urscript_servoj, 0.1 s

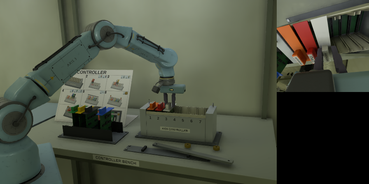R joints -22 53 -9 65 -12 73 -53, 682 200 149, 1 1 -100, 71 -70 0, 21. Torso joints 583. Camera 124 -851 482, 36 90 -23, 92 -38 -5
servoj([-0.3883, 0.9284, -0.1617, 1.1342, -0.2015, 1.2695, -0.9218])
rq_move(180)
set_torso([0.583])

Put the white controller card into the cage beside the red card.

servoj([-0.3900, 0.9215, -0.1631, 1.1318, -0.2074, 1.2819, -0.9241])
rq_move(156)
